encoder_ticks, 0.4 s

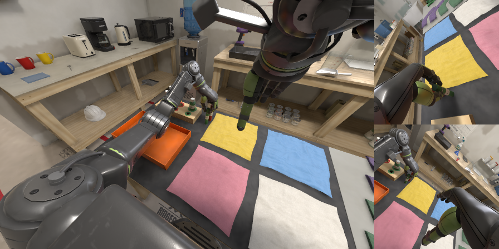R joints 127 13 -79 107 -87 101 -85, 360 33 343, 0 0 -100, 100 0 0, 96, tips 15 -12 123, 21 106 124, 4 106 125, -13 107 122, -28 104 102. L joints 64 17 -15 54 60 -102 -64, 606 204 100, 0 0 -100, -22 98 0, 10, tips 15 -34 125, 24 -59 125, 7 -60 125, -10 -41 62, -21 -40 56. Torso joints 368. Base. Head 30 45. Camera 94 41 520, 62 35 -71, 49 -87 0
3491,2194,1150,3270,1060,3193,1079,96,15,-12,123,21,106,124,4,106,125,-13,107,122,-28,104,102,2776,2243,1876,2659,2727,889,1322,10,15,-34,125,24,-59,125,7,-60,125,-10,-41,62,-21,-40,56,368,0,0,2048,2384,2558

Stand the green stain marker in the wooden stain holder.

3491,2195,1150,3270,1060,3193,1079,96,15,-12,123,21,106,124,4,106,125,-13,107,122,-28,104,102,2787,2243,1877,2657,2728,881,1327,0,16,-43,122,23,-55,124,6,-56,123,-10,-41,58,-21,-41,53,368,0,0,2048,2384,2558
